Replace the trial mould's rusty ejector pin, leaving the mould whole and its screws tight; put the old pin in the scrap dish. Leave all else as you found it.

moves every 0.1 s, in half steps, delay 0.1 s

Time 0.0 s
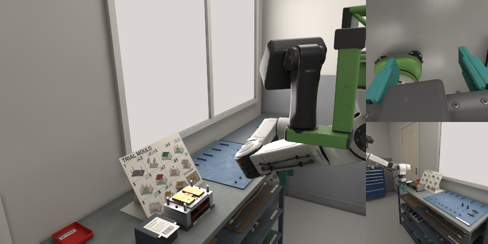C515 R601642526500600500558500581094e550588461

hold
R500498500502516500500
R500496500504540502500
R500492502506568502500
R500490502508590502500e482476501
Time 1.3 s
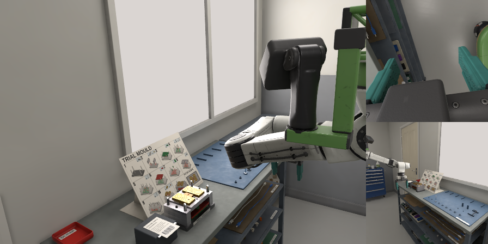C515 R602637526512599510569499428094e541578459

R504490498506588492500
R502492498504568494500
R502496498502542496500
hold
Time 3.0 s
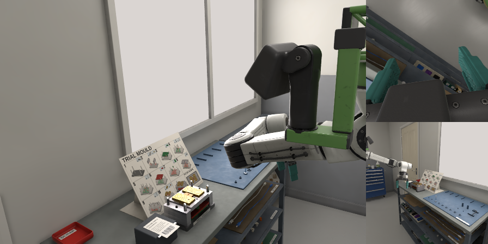C515 R602635526521598503515500401094e540578458

hold
hold
hold
R483478503504498510460e489472503
R465454505510496521460e482446507
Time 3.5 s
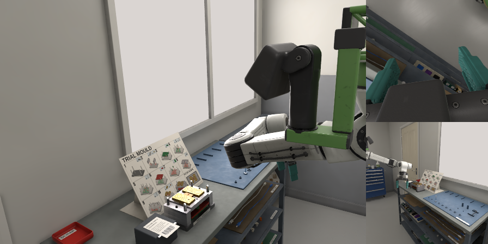C515 R602635526520598503515500401094e540578458

R442426508513494532460
R428408511516492541500
R420394514518490545460
R418392512519490546460e487394504
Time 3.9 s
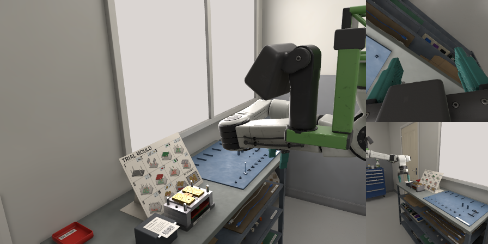C515 R589618528495599515518515403079e536564459

R417390511520490548460e492394503
R417388511519490549460e497398497
R417388511518490548468e503400494
R417386511519490546500
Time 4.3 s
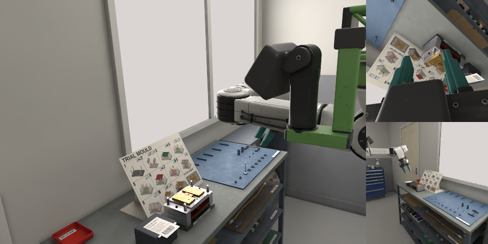C515 R571595531461588527516535408043e533542459

R418384509520490548500
R421384509520490548500
R421384509520490548500
R421382509519490549500e515420481
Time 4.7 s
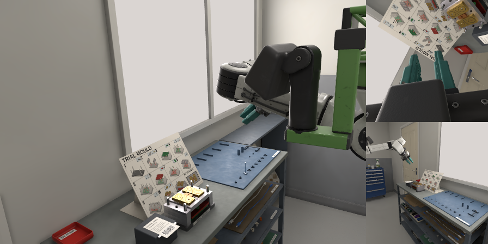C515 R554571533432565534508552415024e535523456

R422382508518490548500e518426481
R425380508519490546500e518432479
R424382507520490548500e518440479
R425380505520490548500e510458481
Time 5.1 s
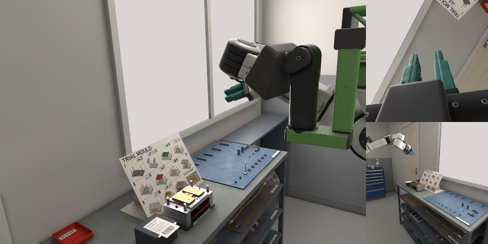C515 R537546535413533536493564423024e538508452

R427380507520490548500e497482483
R428380505520490548500e489498486
R431380505520490548500e480514486
R432380504522490549500e472528489
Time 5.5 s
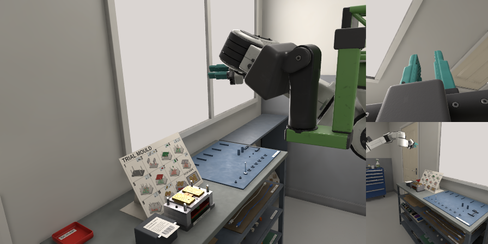C515 R522520536405496531475569432024e538502448

R436378497528490552500e469536489
R449380484533490555500e470538490
R476412468540492545500e474540495
R501448456547496532500e479540499
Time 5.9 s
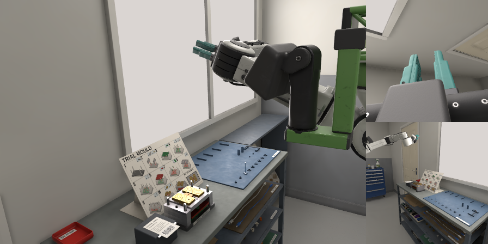C515 R510495534412457518455569444024e532509446

R514468452550498526500e476556505
R514486457545498514500e470604516
R507518467534494491500e479646530
R501542473525490474500e502658544
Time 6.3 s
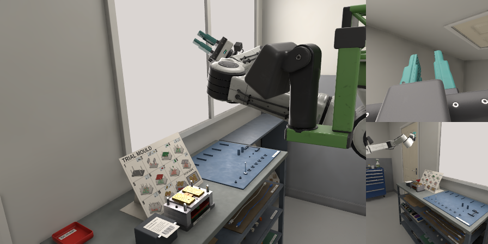C515 R512490525418443499446578467024e527522446

R500550475519488469500
R501554476519488469500
R503568475522488463500e567642557
R501598470526484450500e606656569
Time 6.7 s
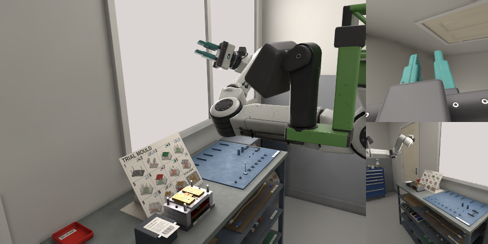C515 R512500519408464485468592477024e530550455

R502622466530482440500e634642569
R505630466532482439500e642608560
R508632466530482440500e641578551
R517626472530480440500e641548545
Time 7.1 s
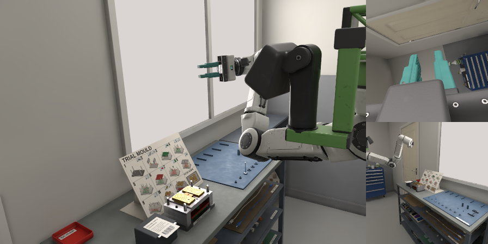C515 R512524512405510471511599497024e555578469

R527618478529482442500e639522541
R537610485528480443500e636496538
R549600492525474443500e636466538
R562592499522470443500e629440537
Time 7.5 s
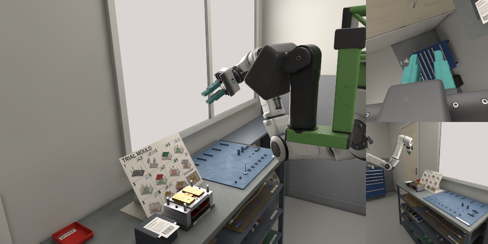C515 R518548507423553465548585522024e583584477

R576586508521468445500e623416531
R592578514518464445500e615390525
R608574521516462440500e601368517
R619572527516460438500e578364506
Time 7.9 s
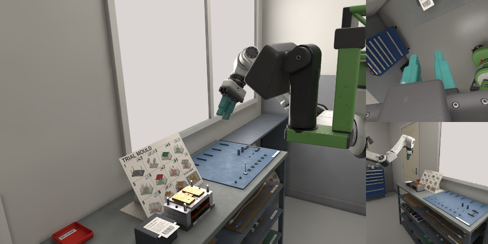C515 R535566509461583460569556547024e609567484

R622570530518458436500
R623566531518458436500e525388494
R613560530518460442500e515400490
R588544524514470455500e503428491
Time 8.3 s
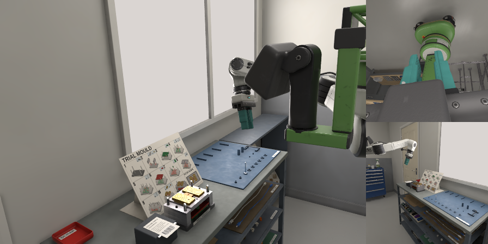C515 R560580515513593467567516572024e620541484

R557528516510480470500e496458496
R526514508504490484500e493480499
R507502501503496494500e499492499
hold
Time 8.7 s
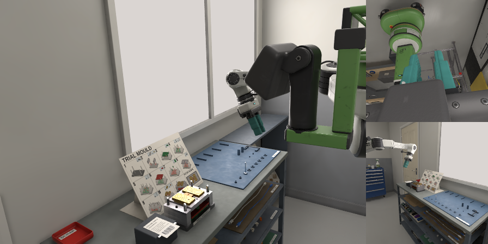C515 R571586519534590474559501581024e621531483

hold
hold
hold
B501498500
B503494500
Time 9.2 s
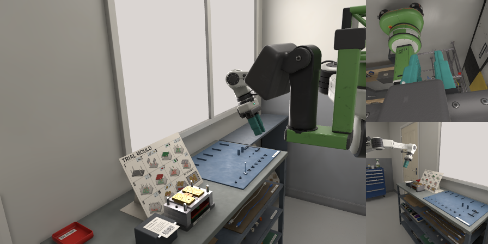C515 R571585518534591475559500581024e621530483

B506488500
B508483500
B511478500
B513472499
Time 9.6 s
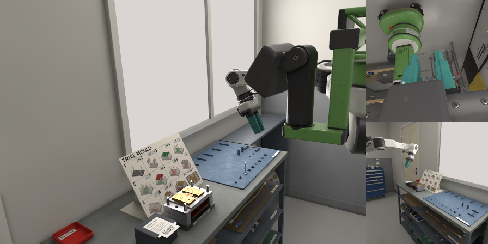C515 R572586525534591475559500581024e622530488

B516466499
B519461500
B521457500
B522453499
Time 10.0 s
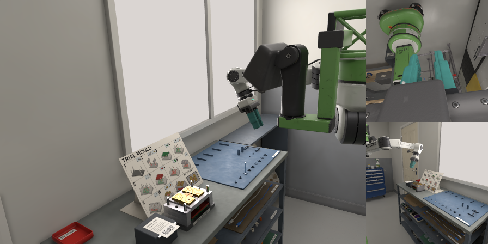C515 R575586542534591475559500581024e625530504

B524449499
B526446499
B528443499
B529440499
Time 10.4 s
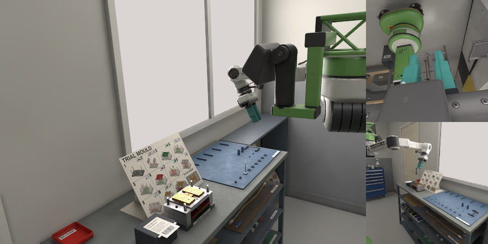C515 R580586567534591475559500581024e629530528

B530437499
B531436499
B531435499
B531434499
